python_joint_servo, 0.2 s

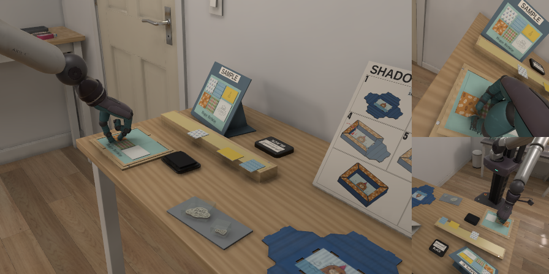R joints -85 60 -50 91 56 23 4, 457 428 20, -8 3 -100, 97 21 -7, 4, tips 14 31 123, 17 56 122, 7 44 67, -10 42 59, -22 41 54. Torso joints 666. Base. Camera 421 -691 533, 22 88 -43, 97 -26 -2
arm.servo_j([-1.480, 1.055, -0.880, 1.595, 0.971, 0.395, 0.062])
arm.gripper.move(0.004)
arm.move_thumb(0.014, 0.031, 0.123)
arm.move_index(0.017, 0.056, 0.122)
arm.move_middle(0.007, 0.044, 0.067)
arm.move_ring(-0.010, 0.042, 0.059)
arm.move_little(-0.022, 0.041, 0.054)
torso.move(0.666)
base.move(0.000, 0.000, 0.000)

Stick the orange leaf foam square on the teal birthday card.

arm.servo_j([-1.461, 1.014, -0.837, 1.628, 0.994, 0.377, 0.024])
arm.gripper.move(0.024)
arm.move_thumb(0.015, 0.024, 0.124)
arm.move_index(0.014, 0.077, 0.124)
arm.move_middle(0.007, 0.044, 0.072)
arm.move_ring(-0.010, 0.040, 0.065)
arm.move_little(-0.021, 0.039, 0.058)
